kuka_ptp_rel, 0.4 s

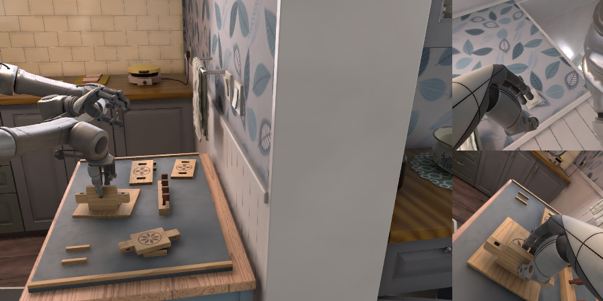R joints 74 60 -78 116 102 -45 -27, 561 -97 909, -1 2 -100, -1 100 2, 22, tips 15 31 134, 26 69 135, 7 69 135, -11 44 70. L joints 68 30 -76 117 -27 -84 91, 637 -79 1138, 85 -23 -47, -45 13 -88, 34, tips 14 -26 134, 25 -76 135, 7 -76 135, -11 -43 72. Torso joints 697. Base. Camera 893 -1191 1467, 4 93 -37, 100 -4 0

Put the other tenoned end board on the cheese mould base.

R: PTP_REL {A1 2.13, A2 1.93, A3 1.33, A4 1.98, A5 0.15, A6 -0.73, A7 4.71}
R: GRIP(34.2)
R: SET_thumb({thumb_x -1.1, thumb_y -6.7, thumb_z 0.0})
R: SET_index({index_x 0.0, index_y 6.5, index_z 0.0})
R: SET_middle({middle_x 0.0, middle_y 6.7, middle_z 0.0})
R: SET_ring({ring_x 0.0, ring_y -0.4, ring_z 1.0})
L: GRIP(33.9)
